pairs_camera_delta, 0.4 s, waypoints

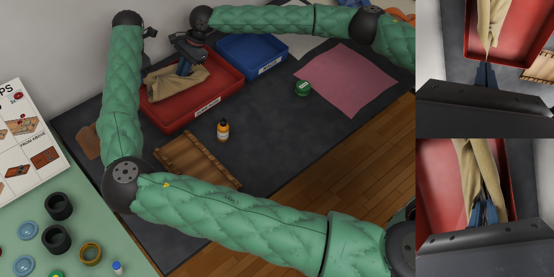R -90 -223 1466, -36 73 58, -65 -65 40, 11. L -215 -182 1330, 1 59 81, 62 63 -46, 2. Base. Camera 1091, 0 -59 -81

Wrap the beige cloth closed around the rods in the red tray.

R: position x=+2 y=-1 z=+2 rotation rx=+0.2 ry=+0.3 rz=-0.4 grip=-6 | L: position x=-2 y=+0 z=-3 rotation rx=-0.1 ry=-0.3 rz=+0.1 grip=+1 | base forward=+0 left=+0 turn_left=+0.0
